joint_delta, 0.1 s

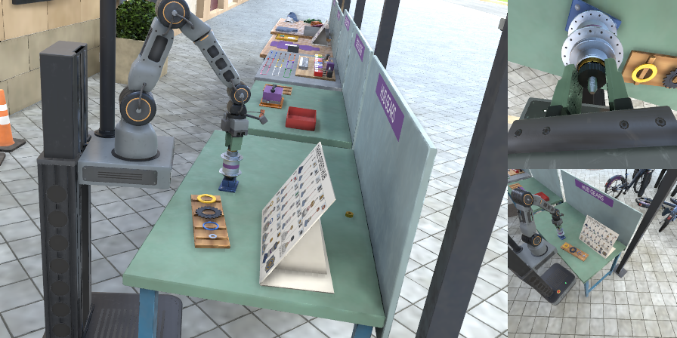R joints -10 11 131 0 38 167, 385 57 1010, 0 0 -100, 38 -93 0, 30. Torso joints 578. Base. Camera 227 -1645 1617, 13 92 -37, 99 -9 11

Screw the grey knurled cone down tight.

R499502498497505506515 B500500500
